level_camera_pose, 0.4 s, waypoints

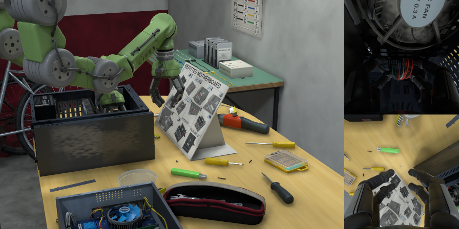R -24 516 1566, 3 100 -1, -97 3 25, 29, tips 19 -23 147, 18 23 147, -18 23 147, -18 -23 147. L -227 693 1772, 17 89 -43, 95 -2 33, 52, tips 18 31 146, 18 -37 146, -18 -15 146, -18 11 145. Base. Camera 759, -1 34 94, 100 2 0
R494629641503600499403503525029t500500500i500500500m500500500r500500500 L443673693517589457595498533052t500500500i500500500m500500500r500500500 B500500500

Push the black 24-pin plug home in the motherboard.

R494629641503600499403503525030i500501500 L443667693517588457595498533064t500506500i500495500m500478500r500524501
